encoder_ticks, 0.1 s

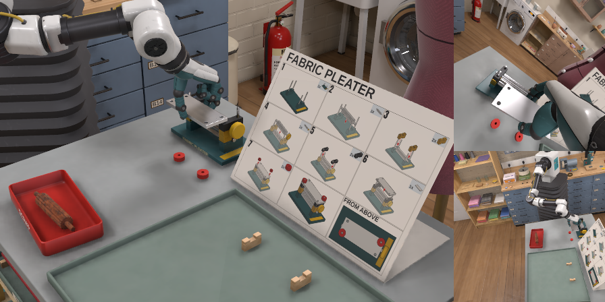R joints 5 59 96 78 -66 -32, 442 -457 133, 0 -1 -100, 82 57 0, 50, tips 15 14 124, 23 79 125, 6 79 125, -10 42 56, -22 42 51. Torso joints 457. Base. Camera 434 -1702 786, 5 85 -52, 100 -6 0
2103,2724,3141,2941,1297,1679,50,15,14,124,23,79,125,6,79,125,-10,42,56,-22,42,51,457,0,0,2048

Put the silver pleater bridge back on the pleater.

2164,2623,3174,2829,1219,1730,35,18,51,113,22,58,121,5,59,119,-10,43,56,-21,41,52,457,0,0,2048
